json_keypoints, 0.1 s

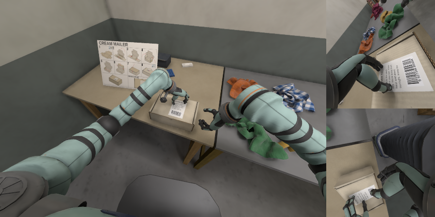R 425 -103 167, 72 42 -55, -64 9 -76, 35, tips 12 16 104, 17 63 106, 3 63 105. L 548 4 91, 5 -1 -100, -34 94 -2, 48, tips 11 -9 105, 18 -69 106, 3 -69 105. Base. Head 10 44. Camera 151 14 552, 59 13 -80, 17 -98 -3
{"right": {"points": [338.0, -153.0, 233.1, 442.1, -105.4, 187.8, 407.3, -100.3, 146.1], "thumb": [12.2, 15.8, 104.4], "index": [17.5, 62.9, 105.6], "middle": [3.2, 63.0, 105.4]}, "left": {"points": [542.5, 4.9, 210.9, 536.9, 36.2, 90.3, 560.1, -27.7, 91.8], "thumb": [10.8, -8.7, 104.7], "index": [17.8, -69.4, 105.5], "middle": [3.3, -69.5, 105.2]}, "base": [0.0, 0.0, 0.000], "head": [0.174, 0.767]}

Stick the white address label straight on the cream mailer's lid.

{"right": {"points": [340.4, -153.1, 232.0, 444.3, -105.5, 186.4, 409.5, -100.4, 144.9], "thumb": [12.4, 16.0, 104.4], "index": [17.4, 62.7, 105.6], "middle": [3.2, 63.1, 105.3]}, "left": {"points": [544.4, 5.9, 217.2, 537.8, 39.4, 96.4, 562.9, -29.9, 98.4], "thumb": [12.4, -6.4, 104.8], "index": [17.9, -72.2, 105.5], "middle": [3.3, -72.5, 105.2]}, "base": [-0.1, 0.0, 0.000]}
